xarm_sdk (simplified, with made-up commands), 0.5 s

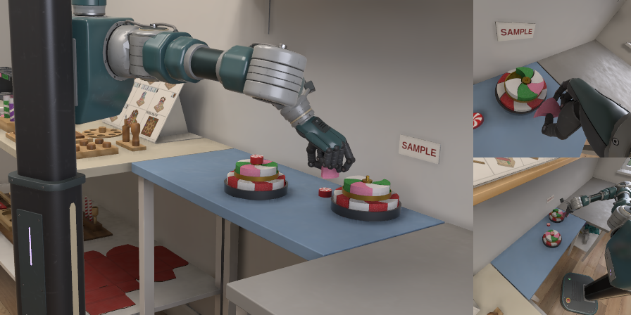R 306 -483 907, 21 -1 -98, -4 -100 0, 18, tips 18 24 107, 17 68 109, 6 45 63, -10 41 57, -21 40 52. Base. Camera -1096 -1002 1307, 85 46 -24, 48 -87 3
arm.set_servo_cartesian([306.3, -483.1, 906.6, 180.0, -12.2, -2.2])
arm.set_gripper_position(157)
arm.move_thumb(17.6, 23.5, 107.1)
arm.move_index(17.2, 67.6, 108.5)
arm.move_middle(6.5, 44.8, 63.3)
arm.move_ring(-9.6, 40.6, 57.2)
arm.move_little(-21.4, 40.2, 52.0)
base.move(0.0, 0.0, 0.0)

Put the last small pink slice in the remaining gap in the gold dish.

arm.set_servo_cartesian([409.8, -540.2, 911.2, 180.1, -12.5, 20.5])
arm.set_gripper_position(23)
arm.move_thumb(16.6, 30.5, 104.1)
arm.move_index(18.3, 58.3, 104.8)
arm.move_middle(6.5, 45.2, 62.4)
arm.move_ring(-10.5, 42.7, 55.9)
arm.move_little(-21.3, 40.8, 51.3)
